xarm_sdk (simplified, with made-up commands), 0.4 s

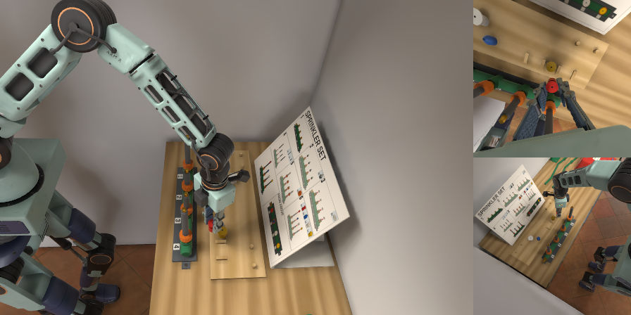R 535 -47 103, 0 0 -100, 60 -80 0, 26. Base. Camera 507 -563 912, 10 69 -72, 100 -6 8
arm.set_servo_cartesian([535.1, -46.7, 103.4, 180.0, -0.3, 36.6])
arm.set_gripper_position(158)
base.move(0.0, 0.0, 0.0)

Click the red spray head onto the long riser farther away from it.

arm.set_servo_cartesian([509.8, 31.6, 167.2, 180.2, 0.0, 36.6])
arm.set_gripper_position(0)
base.move(-0.1, -0.1, 0.0)
